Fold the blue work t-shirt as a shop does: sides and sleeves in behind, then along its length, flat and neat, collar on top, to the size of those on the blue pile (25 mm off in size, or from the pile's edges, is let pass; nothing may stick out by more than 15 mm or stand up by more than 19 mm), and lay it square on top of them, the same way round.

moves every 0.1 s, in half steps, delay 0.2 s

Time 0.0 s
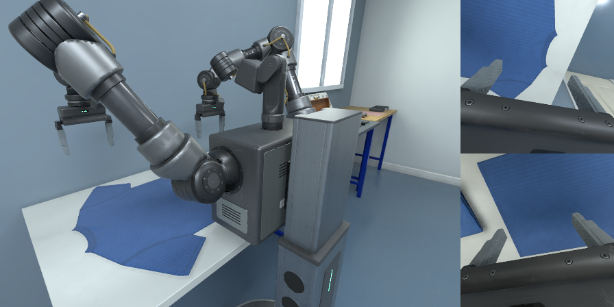C519 R479563485500600500429500429110e545475498 L393556419500600500429500429110e424485362

hold
R500498500 L500498500
R500492500e500492500 L500490500e500492500
R500482500e500482500 L500482500e500482500
R502472500e500470500 L502472500e500470500
R502464500e500462500 L502464500e500464500
R500456500e500458500 L500454500e500456500
R500448500e501454498 L500448500e503452503
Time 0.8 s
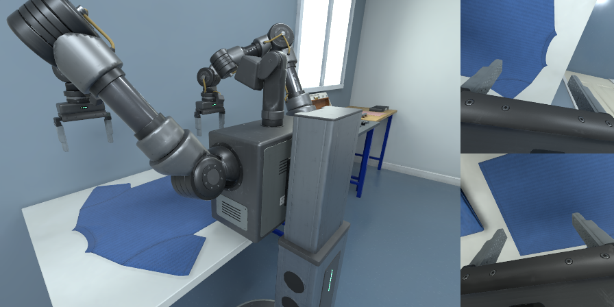C519 R479558485500600500429500429110e545470498 L393551419500600500429500429110e424480362

R500444500e503452497 L500444500e507450504
R502450500e503454497 L502450500e504452501
R500454500e500456500 L502454500e500456500
R500456500e500456500 L500458500e498456500
R500456500e500456500 L498456500e498456500
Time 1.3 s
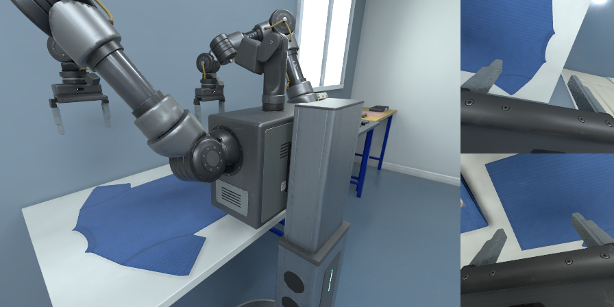C519 R479547485500600500429500429110e546461497 L393540419500600500429500429110e425470363

R500454500e500454500 L500454500e500454500
R500454500e500454500 L500452500e500454500
R500456500e500456500 L502456500e500454500
R500458500e498458500 L500458500e498458500
R500456500e500456500 L500456500e500456500
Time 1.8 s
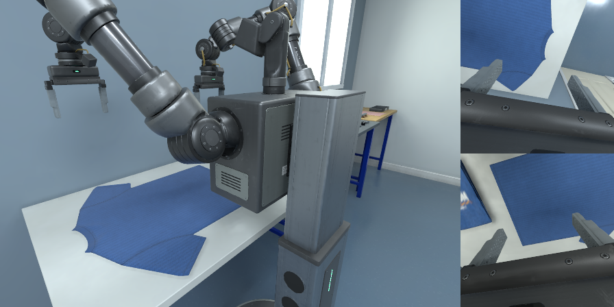C519 R479534485500600500429500429110e546447497 L393527419500600500429500429110e425457363

R500456500e500456500 L500456500e500456500
R500458500e500456500 L500458500e500456500
R502456500e500456500 L500456500e500456500
R502456500e500456500 L500456500e498456500
R500454500e500456500 L502454501e500456500
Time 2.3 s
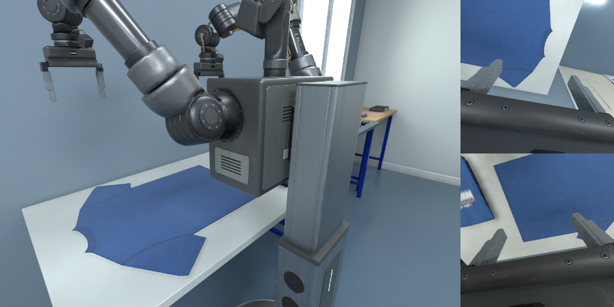C519 R479523485500600500429500429110e546436497 L393516419500600500429500429110e425446363

R500454500e500456500 L502454500e500456500
R500458500e500458500 L500458500e500458500
R500458500e500458500 L500458500e500458500
R500460500e500458500 L500458500e500458500
R500460500e499458502 L500458500e500458500
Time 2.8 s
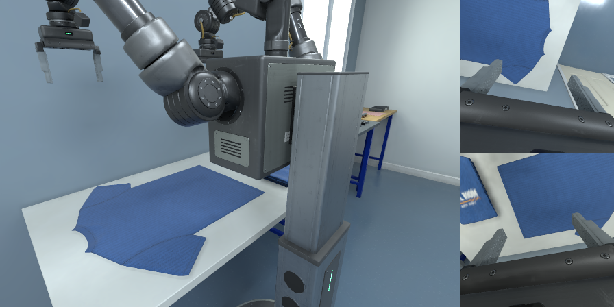C519 R479512485500600500429500429110e546425497 L393505419500600500429500429110e425435363

R502460501e500458502 L500460500e498458500
R500456500e500456500 L500458500e500456500
R500454500e502454500 L500454500e500454500
R500454500e500454500 L502454500e500454500
R502460500e499456502 L502460500e496458499
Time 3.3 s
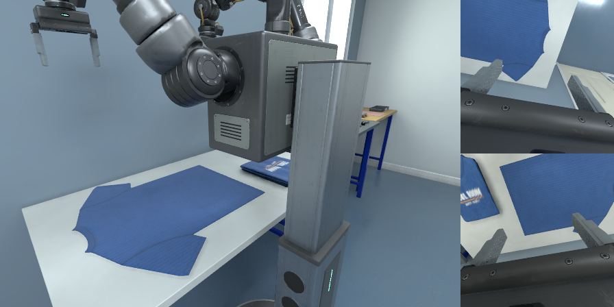C519 R479501485500600500429500429110e546414497 L393494419500600500429500429110e425424363

R502468500e495458505 L500468500e493462496
R500478500e497470503 L500478500e493472498
R498486500e499484502 L500486502e498484499
hold
R500498500 L500498500
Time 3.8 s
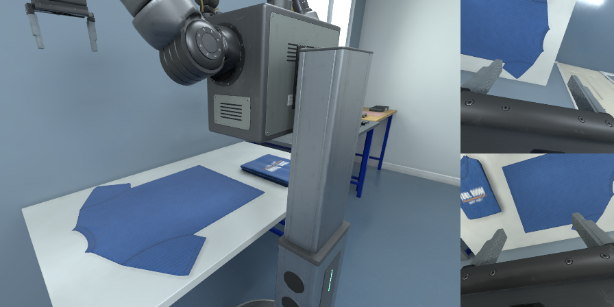C519 R479493485500600500429500429110e545406498 L393486418500600500429500429110e424416362

hold
hold
hold
R503502503500504500500
R505508505500510500494
R511516510500516500500
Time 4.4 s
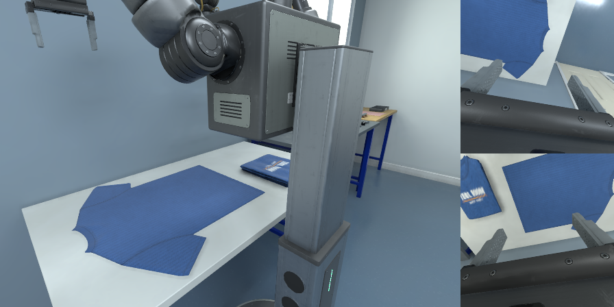C519 R479493485500600500429500429110e545406498 L393486418500600500429500429110e424416362

R516524513500522500488 L500498502
R521532517500530500500e503516536
R523536519500534500495e500522549
R526538520500536500500e502522549
R526538520500536500494
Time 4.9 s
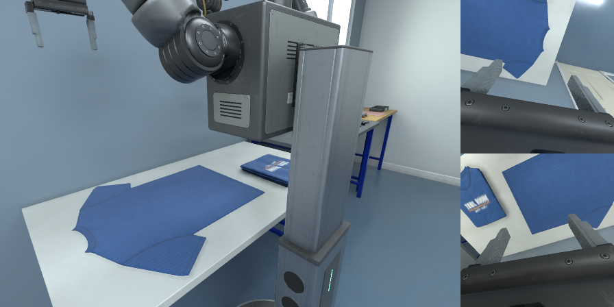C519 R483499488500600500417500444093e545409506 L393486418500600500429500429110e424416362

R524538521500538500500
R523538519500536500494
R525538518500536500500
R525540518500538500494
R526540520500538500500
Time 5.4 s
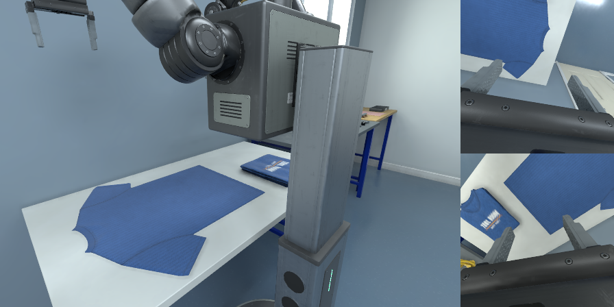C519 R489509493500600500404500474081e546413515 L393486419500600500429500429110e424415362

R524540521500538500494
R524538521500536500500e503514522
R523538519500536500494
R525538518500536500500
R525540518500538500494
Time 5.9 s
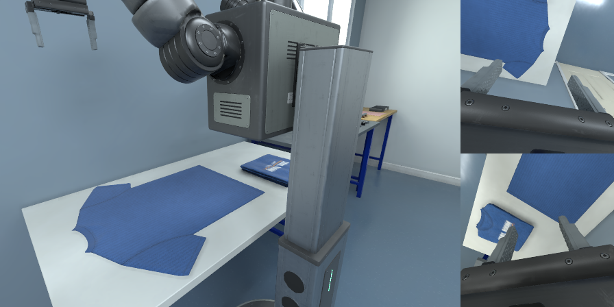C519 R495519499500600500400500506063e547418522 L393486419500600500429500429110e424415362

R526540520500538500500
R524538521500536500494
R524538521500536500500
R526540520500536500495
R525540518500538500500
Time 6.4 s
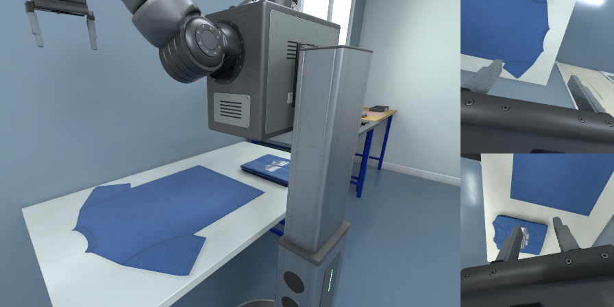C519 R501529504500600500408500538051e548424529 L393486419500600500429500429110e424415362

R523538519500538500496e503538536
R521534517502532500500e502536533
R516528517502526500500
R513520511500520500500
R510512506500514500500e504518517
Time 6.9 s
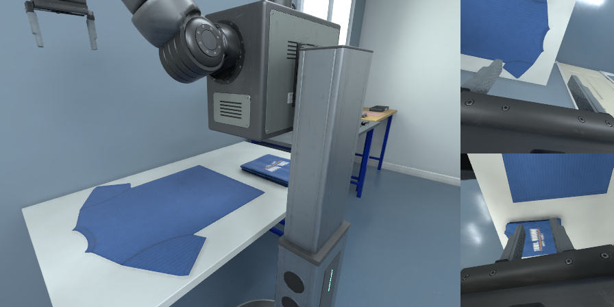C519 R507539508500600500424500565042e548432537 L393486419500600500429500429110e424416362

R504506501
R502502500500502500497
R500500500500500500497
hold
hold
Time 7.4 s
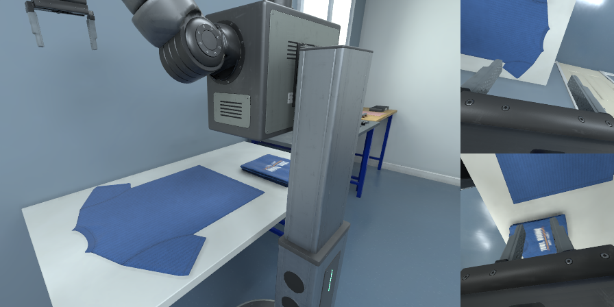C519 R508541509500600500430500571040e549434539 L393486419500600500429500429110e424415362

hold
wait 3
L502504501501502498500
L503506503503504497500
L503508505503506495500e500502498
L503510505503508495500e500500498
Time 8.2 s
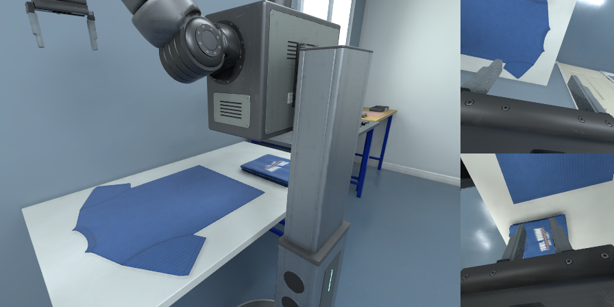C519 R508541510500600500429500571039e549434539 L393486419501600501428501430110e423416362

L506512507504510493500e499502496
L508514508506512490500e496504493
L508514508508512490500e494506491
L511516510509514487500e493506489
L513518509509516487500e493508489
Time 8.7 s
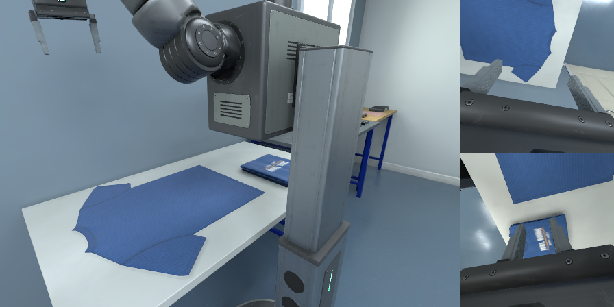C519 R508541510500600500429500571039e549434539 L395489421508600505423509437110e423417361

L517520510511518485500e493508489
L519520510513520484500e491510488
L521518509515522484500e491510488
L523518509514524482500e490512486
L527518508516526482500e491512488
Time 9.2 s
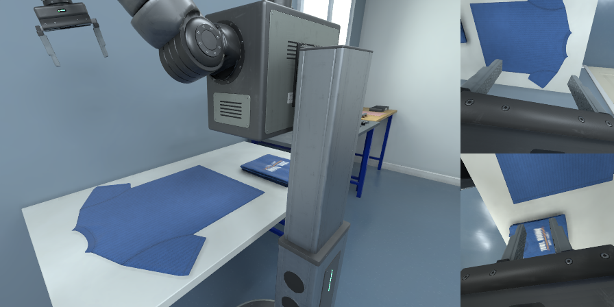C519 R508541510500600500429500571039e549434539 L398494423521597511416523450110e421418359

L530518505517526479500e488514486
L533516502519528479500e488514484
L535514501521530476500e487516483
L539512499523532476500e488516484
L542510494523532476500e487518483
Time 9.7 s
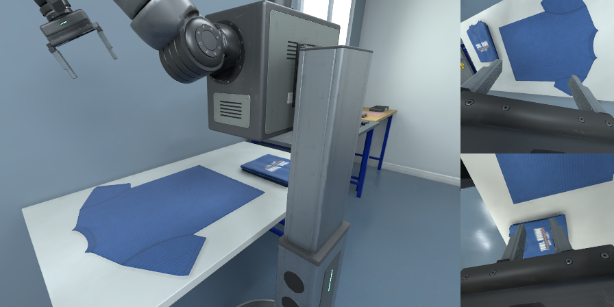C519 R508541509500600500429500571039e549434539 L407499425543589518414546479110e418422355

L543506489525532475500e487518481
L544502485529534474500e487518481
L545498481531534474500e486520479
L548496476533536473500e486522479
L546492470534536473500e488522478
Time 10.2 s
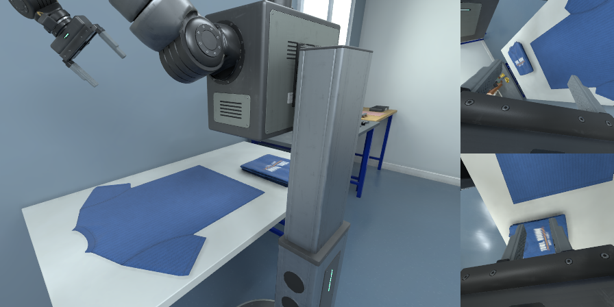C519 R508541510500600500429500571039e549434539 L418500422567572520425565516110e415426350

L542492463539534474500e489524474
L525498459539518484500e500520457
L493514465533488500500e517514436
L464528472524462513500
L448538472517450518500
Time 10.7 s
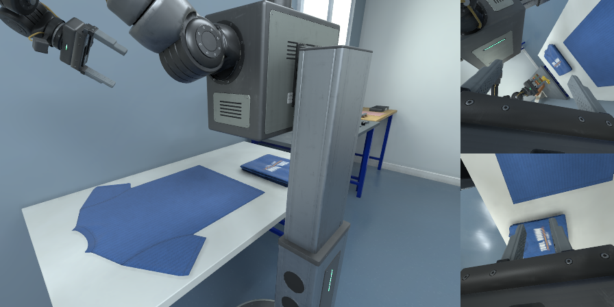C519 R508541510500600500429500571039e549434539 L425500414580554527440563549110e415431341

L442544467514450521500
L443550463512450522500e543522423
L445556460509450520500e542532421
L448562455507452519500e541540424
L455568451505456519500e538542431
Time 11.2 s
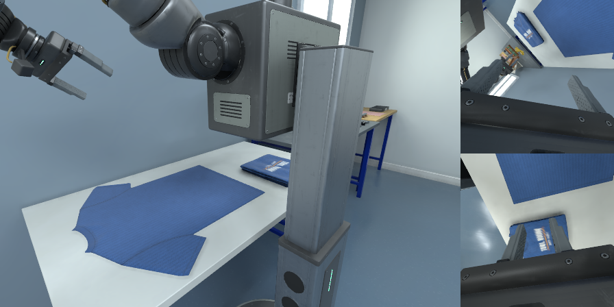C519 R508541510500600500429500571039e549434539 L411512405549559564414546524110e425436320

L461576450502458518500e535548434
L469582452500460516500e532556436
L478586454496462516500e529562441
L489592457493466514500e526566446
L501596461491472513500e521570453
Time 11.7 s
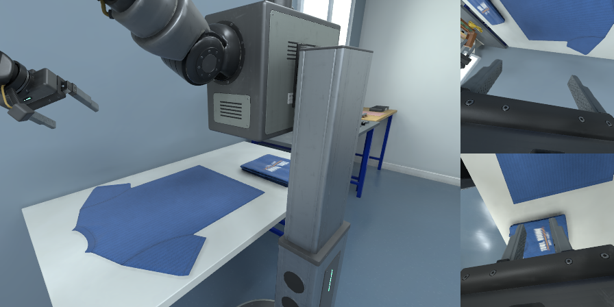C519 R508541509500600500429500571039e549434539 L401531393514562577406532491110e434450303

L512600466488476509500e515572461
L522600472485480508500e512576466
L532600480484486508500e507576471
L540596486480492509500e502574477
L547592490477498508500e496574484
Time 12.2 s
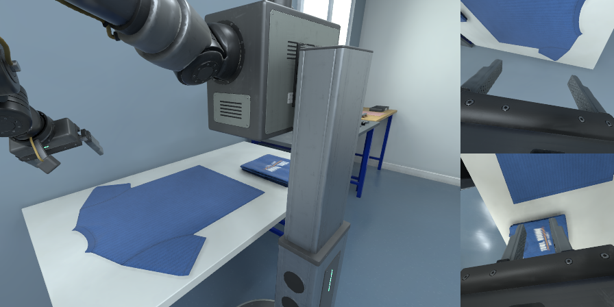C519 R508541509500600500429500571039e549434539 L405556385493570571407521470110e438469293

L554586493477502508500e494574491
L559582498478508510500e487572499
L566570508484524512500e475554508
L567552522500540515500e458526523
L562532526515548517500e455502528
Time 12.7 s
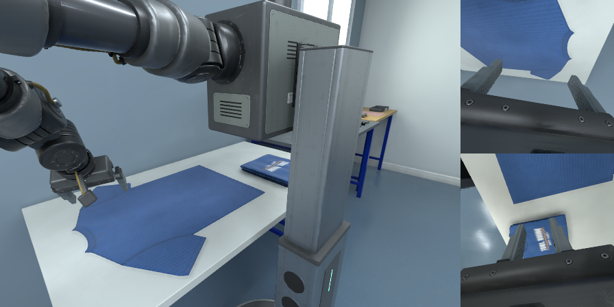C519 R508541509500600500429500571039e549434539 L419578384490580559404507473110e435487292

L552524520522548521500e454496530
L546520511524544529500e459500525
L539518499523538535500e461508526
L534516489520534538500e465514525
L530512478517532543500e469516524
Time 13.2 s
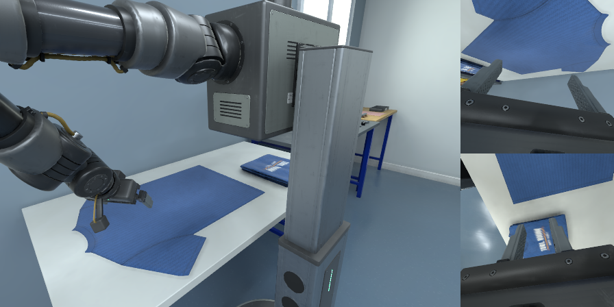C519 R508541510500600500429500571039e549434539 L432585388499569573402487512110e424488299

L528510470514528548500e469524524
L524510463511524553500e471532524
L514516472501510545500e468550529
L499530486485484522500e466570537
L500546500474460494500e466588546
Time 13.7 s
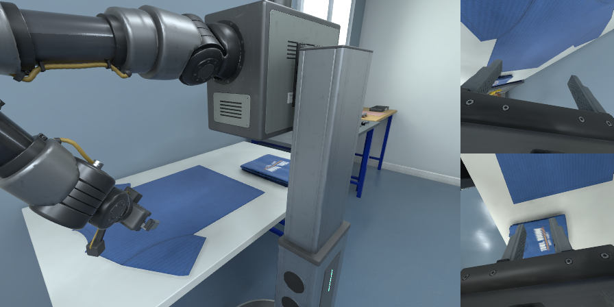C519 R508541509500600500429500571039e549434539 L438588381490560580420448529110e416495305

L542562527472460464500e473598548
L600564555482484443500e474590554
L631550570488506437500e475572558
L633534562490518443500e474552554
L622524544487522450500e476540551
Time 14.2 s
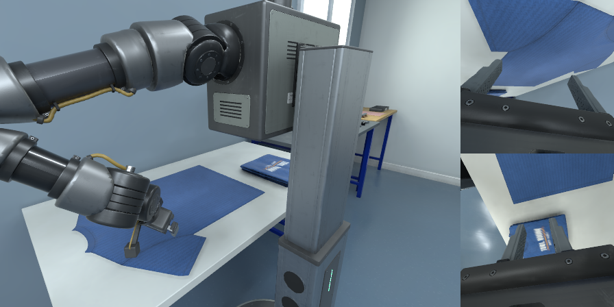C519 R508541510500600500429500571039e549434539 L454601389499575566405479522110e409517318

L612518528483524457500e476534551
L596514513479526464500e477528555
L582512500477526473500
L567512489476526479500
L551514481474526486500e476520562
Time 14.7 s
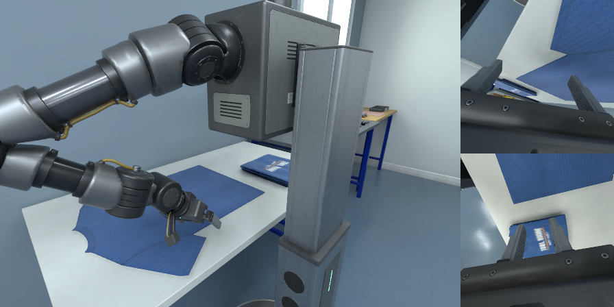C519 R508541509500600500429500571039e549434539 L480606396537578550410517540110e404526331

L533516477473524492500e480516561
L518516475475524500500e480512561
L504516474477522506500e481510563
L490516476478520510500e483508562
L480516478481520513500e484506560
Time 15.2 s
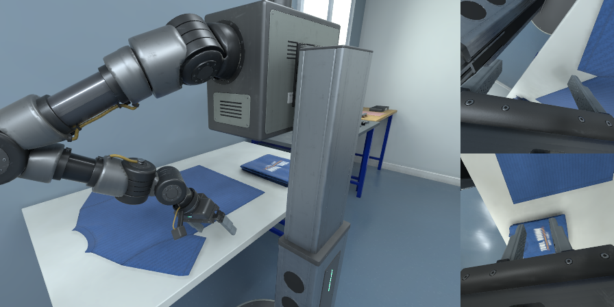C519 R508541509500600500429500571039e549434539 L489610391549583527420531552110e400530343

L471516483481518515500e484502562
L462516487484516518500e488502559
L454514491487514522500e487498557
L451512494489514523500e489500556
L446510499491512523500e489496554
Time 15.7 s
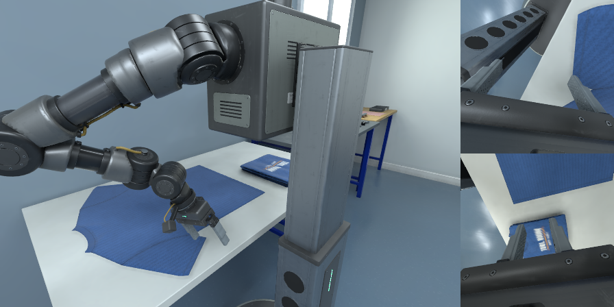C519 R508541510500600500429500571039e549434539 L482614386540591506425529559110e396532359

L445508503493510522500e490494552
L444506508495510522500e494494549
L445504512498510523500e495496547
L448504513499508521500e496494542
L450502515501506520500e496492540
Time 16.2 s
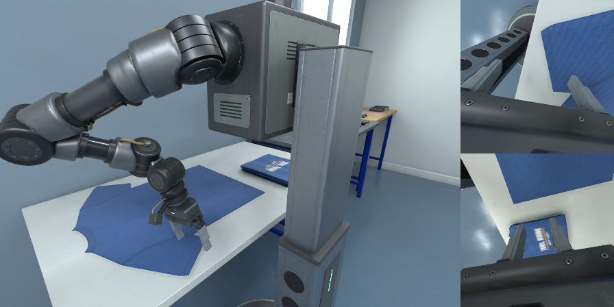C519 R508541510500600500429500571039e549434539 L470616387523597498426519565110e394531370

L454500514500506518500e497494536
L459498516502506516500e498492532
L463498516501504514500e499494529
L467498515501504514500e499498527
L472496513503504512500e499496521
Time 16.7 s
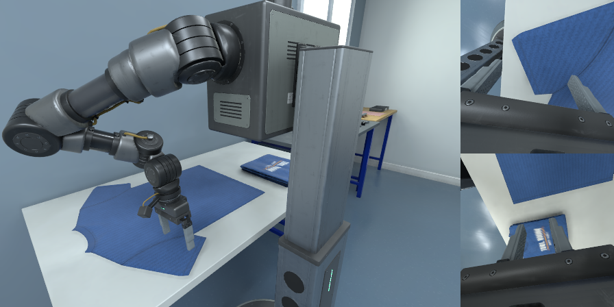C519 R508541509500600500429500571039e549434539 L459616391508600498428507569110e393529378

L478496512502502510500e500498518
L482498509502502508500
L485498508
L491498504501502504500
hold
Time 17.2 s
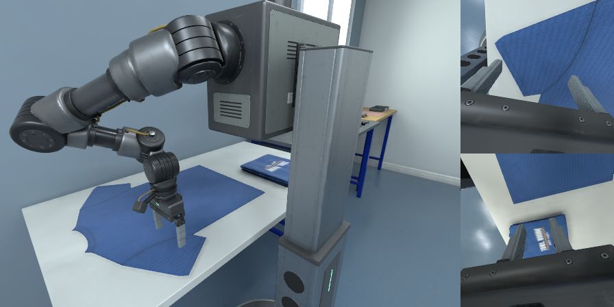C519 R508541510500600500429500571039e549434539 L453615393501600500429501571110e393528381

L498500500
hold
L500500500
hold
R500502500
R502508500 L501500498
R504518499 L503502497500500500492
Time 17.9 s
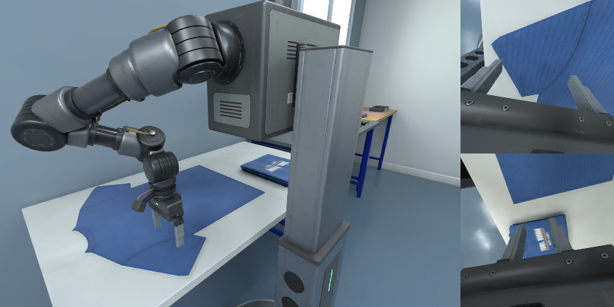C519 R508541509500600500429500571039e549434539 L452615394500600500430500571110e393528382

R506530500 L507504494
R508542500 L508506492500500500484
R512556497e475558531 L510506489
R516566496e474572535 L510508489500498500490
R515570494 L512508489
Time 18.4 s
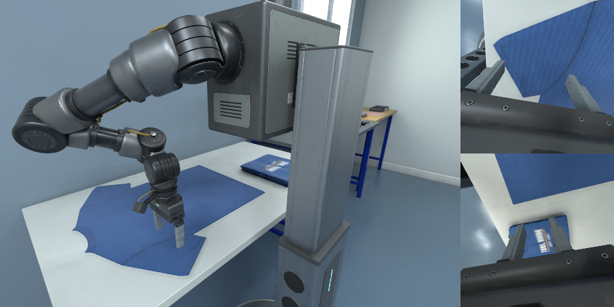C519 R510548509500600500429500571039e544442543 L454616392500600500430500571094e394530382

R517572494 L512508489498500500492
R516570492 L509510487
R518568491 L509510487500500500492
R518568491e481582521 L510510489
R518568489e487588524 L510510491500500500491
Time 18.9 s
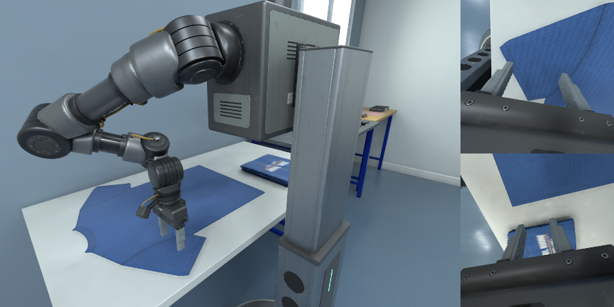C519 R514566508500600500429500571039e537460549 L456618389500600499429500571070e395534381

R518568489 L510512491
R518568489e486584510 L510512491500500500492
R517566485e490582509 L508512492
R518566483e496588507 L506512490500500500491
R522564480e503594505 L506512490
